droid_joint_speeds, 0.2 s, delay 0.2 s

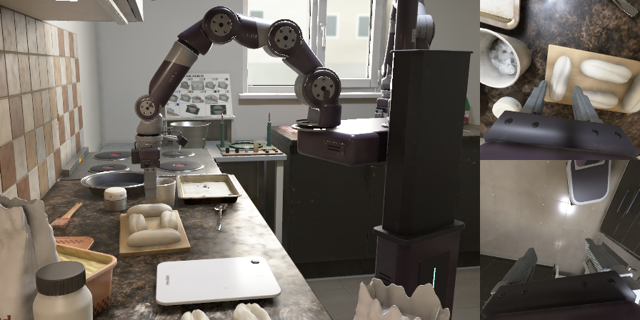R joints 36 -1 29 130 -1 21 -36, 253 -329 172, 1 -1 -100, -1 100 -1, 94. L joints 65 39 29 78 1 35 5, 247 594 80, 1 1 -100, -95 32 -1, 50. Torso joints 839. Base. Camera -895 1025 407, 83 -52 -20, -53 -85 0

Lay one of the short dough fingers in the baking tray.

[0.01, 0.00, 0.00, 0.00, 0.00, 0.00, -0.01, 0.00, 0.00, 0.21, 0.04, -0.12, 0.00, -0.14, 0.00, 0.47, 0.000, 0.000, 0.000, 0.00]
